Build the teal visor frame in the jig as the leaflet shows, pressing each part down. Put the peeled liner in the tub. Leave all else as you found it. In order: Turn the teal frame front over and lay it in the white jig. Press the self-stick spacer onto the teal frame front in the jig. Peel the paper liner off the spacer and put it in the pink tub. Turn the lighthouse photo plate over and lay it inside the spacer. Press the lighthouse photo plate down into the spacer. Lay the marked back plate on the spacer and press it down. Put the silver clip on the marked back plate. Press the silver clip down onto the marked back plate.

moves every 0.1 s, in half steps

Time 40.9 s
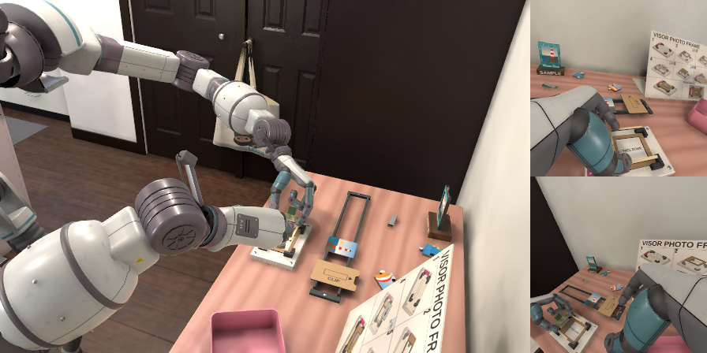C533 R506634409507575566599500490037t522518653i521597654m508554593e378645342 L526678481476572435406500535029t522476653i522408655m509445579e443630616

L493528474510498497500e516502482
L495530481507498498500
L495524490505498498500
L499516497
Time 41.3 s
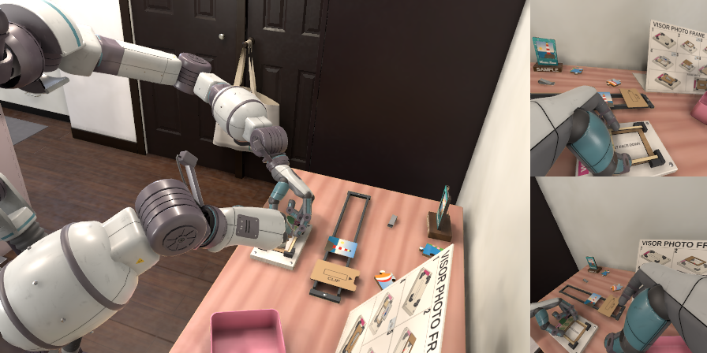C533 R506634409507575566599500490037t522518653i521597654m508554593e378645342 L525684478477575438406500534029t521476653i522408655m509445579e445631613

L500508500
L500506500
hold
hold
L500506500
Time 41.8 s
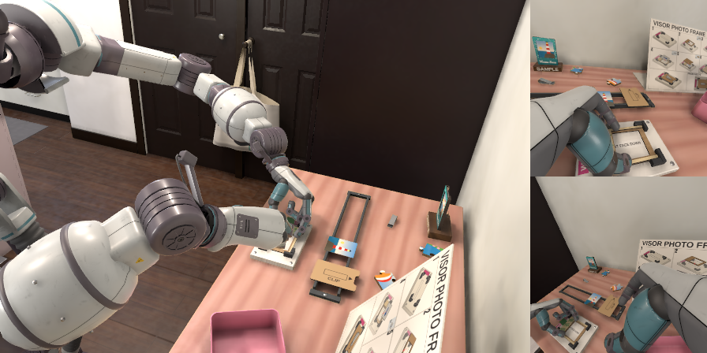C533 R506634409507575566599500490037t522518653i521597654m508554593e378645342 L525685478478575438406500534029t522476653i522408654m509445579e445631612

L500508500
L498514499
L498520499
L498522499
L498524499
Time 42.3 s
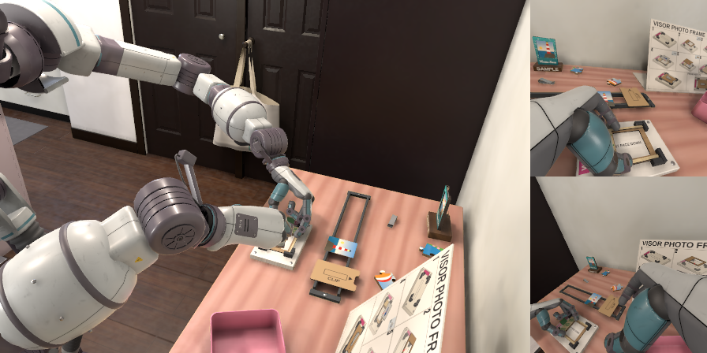C533 R505634409507575566599500490037t522518653i521597654m508554593e378645342 L525685478478575438406500534029t523476653i523408655m509445579e445632612

hold
hold
R507504505498498499500t500504500i500497500 L497522497t498493499i499507499m500499501
R508506512494494500500t500507500i501493500 L497518497t498498500i499502500m500500506
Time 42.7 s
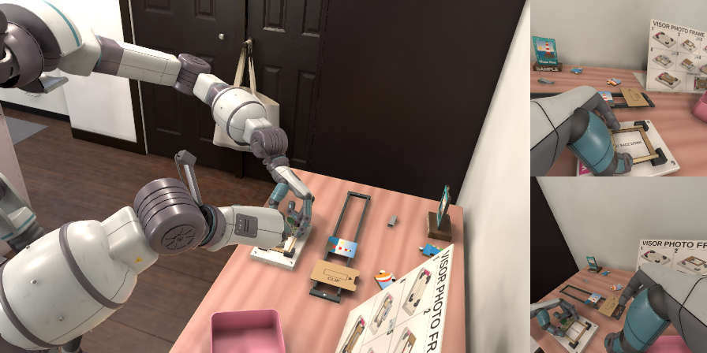C533 R506634410507575566600500490036t522519653i521597654m508554593e378645342 L525685478477575438406500534029t524477653i523408654m509445579e445632612

R511510521490490498500t500510500i501490500 L497512497t498503500i499496500m500502510
R512512529486486497500t500511500i501489500 L498504499t498505500i499494500m500501510
R515516538481482495500t500510500i501489500 L499490504i498494500m500499508
R516518547477478493500t500509500i501489500 L500472511499498502500t498505500i498493500m500499504
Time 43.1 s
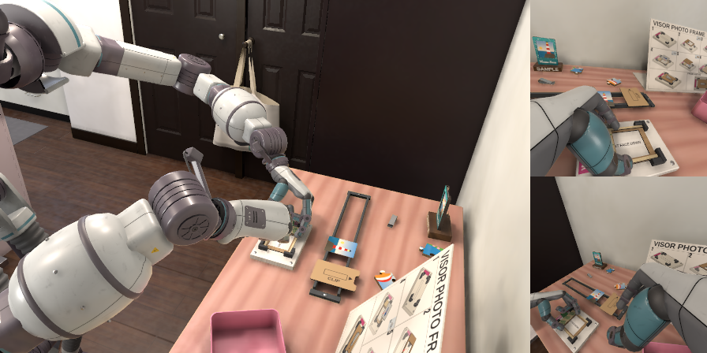C533 R508637415502581559600497500018t522531653i523584655m508554593e384645344 L525684478478575438406500534035t522480653i522404654m509446591e445631613

R517522556474476494500t500509500i501494500 L501458526499496502500i499497500
R516522558472476493500t500502499m500500499 L499452545500494500500t499500500i500500501e483466536
R516522558472474493500t500499500m500500501 L498450566500490500500t500499500i500501500e471458551
R516522558472474493500t500501500i500497500m500500501 L498448581500488500500
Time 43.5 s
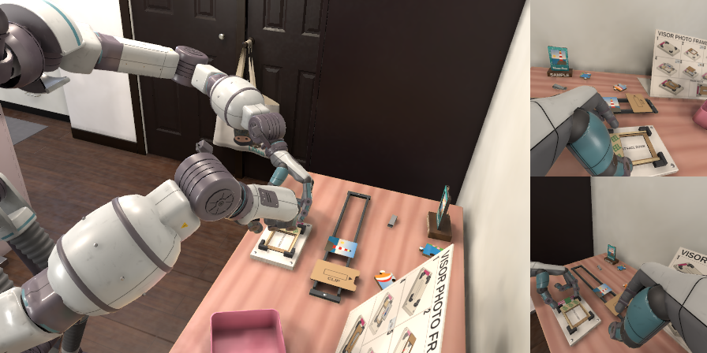C533 R511642426497591542598494519009t522537653i524578655m509554593e395643350 L525675487480575437404500529037t521482653i521402655m509446592e441625620

R517524556472474493500t500503500 L498450594498486499500
R518524559473474492500t500501500i500501500m500500499 L497454600497486501500
R516524558475474492500t500504499i500497499m500500498 L496456602499486502500
R516524558472476493500t499500500i500500501m500500499 L498458598499486502500
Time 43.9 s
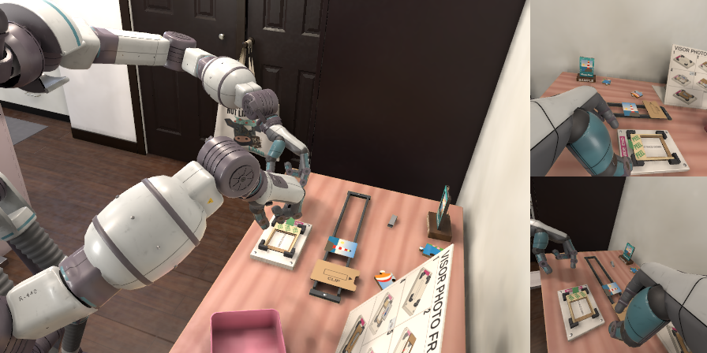C533 R514647437496597523592495538006t522539653i524576654m509554593e405641356 L524665507487575435402500519037t521481653i521402654m509446592e430617634

R514526557472476493500t499500500i500501500e550482532 L497464583500488500500
R514524557472474493500t500503499i500498499m500500499 L497472568500490500500
R517524556474474494500t500501500i500499500m500500501 L499480547500494500500
R516526558474474494500t500501500i500497500m500500501 L501488530499496502500
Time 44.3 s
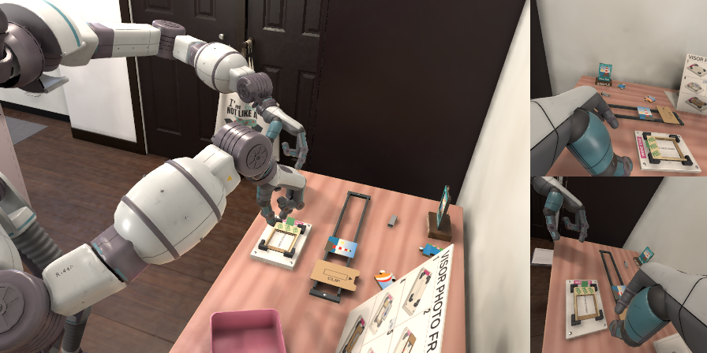C533 R517652449498600503584500555003t521541652i524575654m509554592e415638364 L524658522492575434401500512037t521481653i521402654m509446592e421610642

R516526558473474492500t501504499i501495499m500500497 L501494513
R514526557473474492500t501507498i501492497m500499496 Le499490504
R514526557473474492500t500498501i500502501m500500501
R512528556472474493500t500498501i500502501m500500502
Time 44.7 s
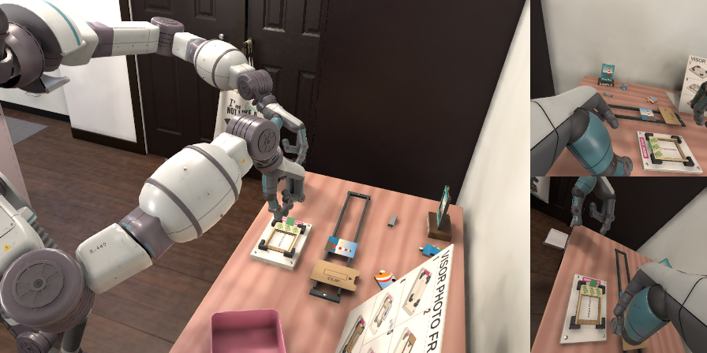C533 R521658460505599484572508569000t522545652i525569653m509554590e424636373 L524658523492574433401499511037t521481653i521402654m509446592e420608642

R512526556474474494500t500501500i500499500m500501498
R514526557474474494500t499498501i499503501m500500501
R514526557473474492500m500500502e537480547
R512528556473474492500e535480548
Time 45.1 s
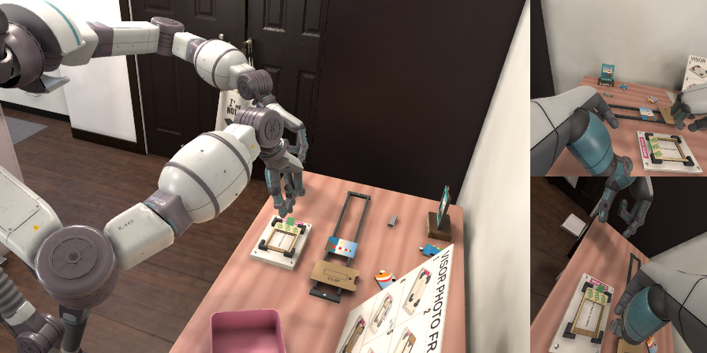C533 R524663471514593467559519579002t521541653i524574655m509554592e433632383 L524658523492574434401499511037t521481653i521402654m509446592e420608642

R512526556475474492500t500499500e534482550
R512530556474476494500
R513528555472474493500
R513528555473474492500
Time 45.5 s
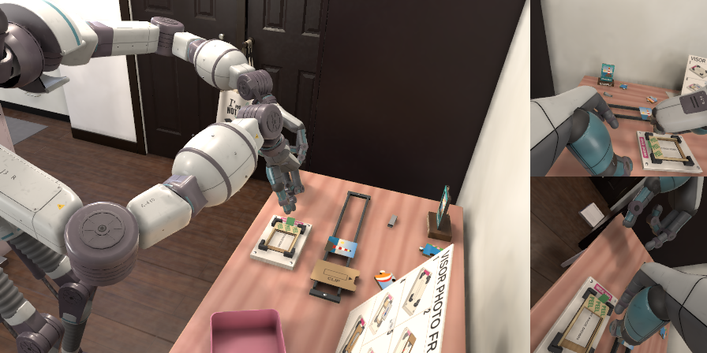C533 R527669482526584453545533583004t521541653i524575655m509554593e439629394 L524658523492574434401499511037t521481653i521402654m509446592e420608642

R510532551477476493500
R508534544479480494500
R508532535483484495500
R507530526488486497500
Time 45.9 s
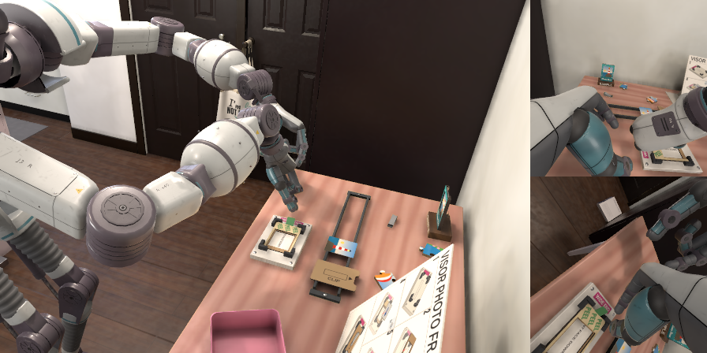C533 R530675491537575445535544583004t521541653i524575655m509554593e443628405 L524658523492574434401499511037t521481653i521402654m509446592e420608642

R504526517494492500500
R502520507496496499500
R499512502
hold
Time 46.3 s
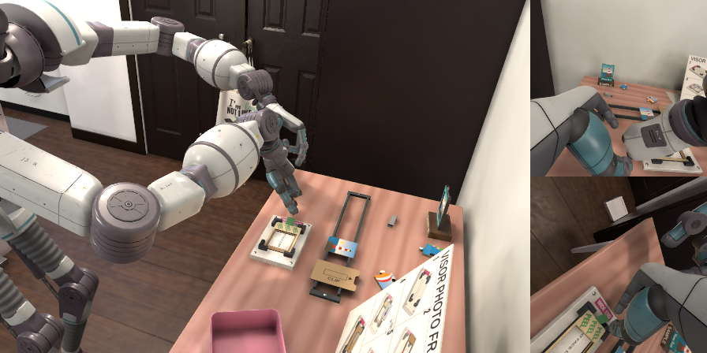C533 R530679493540572443531547582004t521541653i524575655m509554593e444629407 L524658523492574434401499511037t521481653i521402654m509446592e420608642

hold
hold
R500504500
R499506497
R496512494
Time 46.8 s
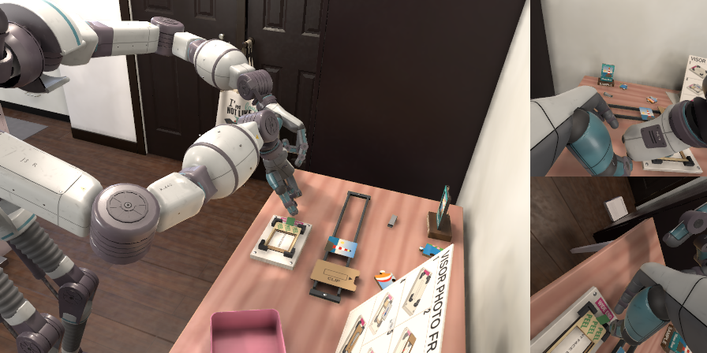C533 R530680493540572444531547582004t521541653i524575655m509554593e444630407 L524658523492574434401499511037t521481653i521402654m509446592e420608642

R495514491
R495516491
R495516491
R496514494
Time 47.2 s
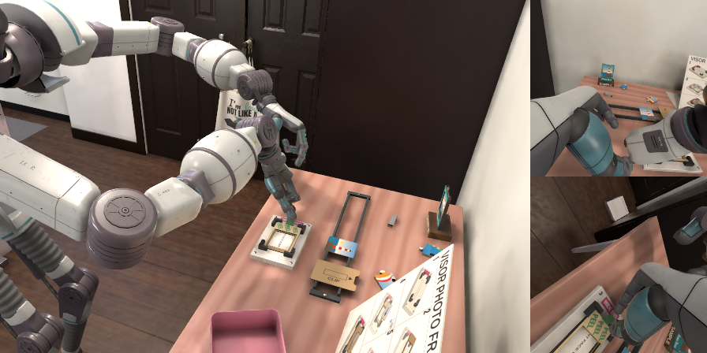C533 R529683491540572444531547583004t521541653i524575655m509554593e442631405 L524658523492574434401499511037t521481653i521402654m509446592e420608642

R498510495
hold
Ri500501500
hold
Ri500502500
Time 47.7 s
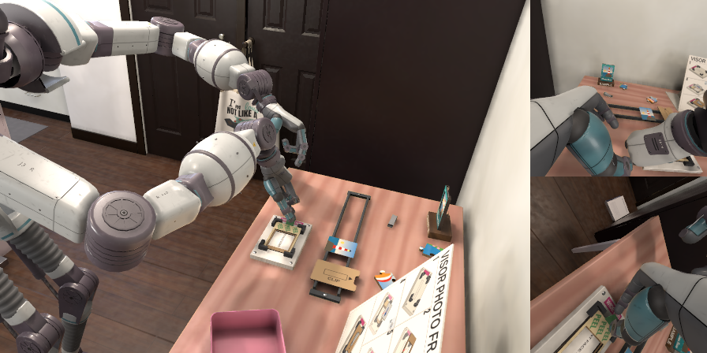C533 R529684491540572444531547583003t521541653i524574655m509554593e442632405 L524658523492574434401499511037t521481653i521402654m509446592e420608642

Rt500502500i500499500
Rt500505500i500496500
R498504499
Rt500505500i500496500
Rt500504500i500496500
